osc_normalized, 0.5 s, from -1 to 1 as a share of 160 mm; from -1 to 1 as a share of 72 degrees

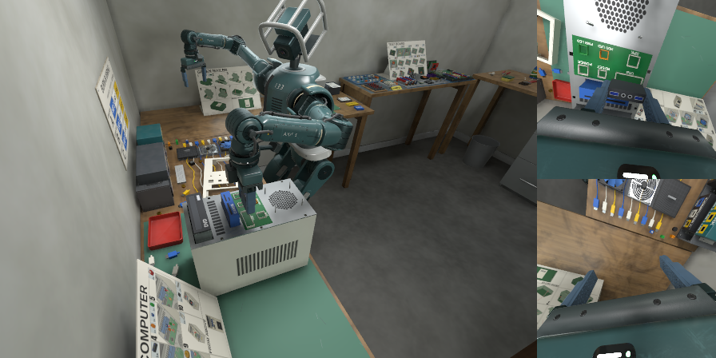R 401 -387 320, 0 -1 -100, 86 50 0, 110. L 430 577 305, -1 -1 -100, 0 100 -1, 55. Base. Camera 572 1063 759, -30 -74 -60, -93 37 2

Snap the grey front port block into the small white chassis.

[0.000, 0.000, 0.000, 0.000, 0.000, 0.000, -1.00, 0.002, 0.019, -0.114, 0.001, 0.004, 0.003, 0.17, 0.000, 0.000, 0.000]
